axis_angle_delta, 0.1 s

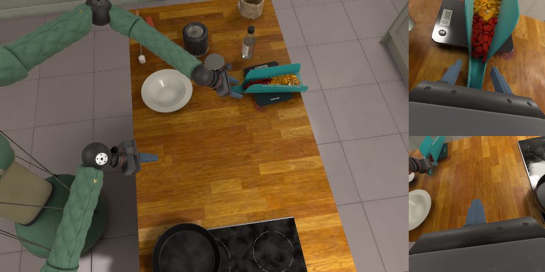R 687 318 195, 59 50 -64, 64 -76 0, 0. L 820 811 31, 63 41 -66, 54 -84 0, 66. Camera 1035 34 1240, -19 38 -91, 91 41 -2

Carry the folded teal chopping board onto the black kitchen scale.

right position: 0.0 0.0 0.0
left position: 0.0 0.0 0.0
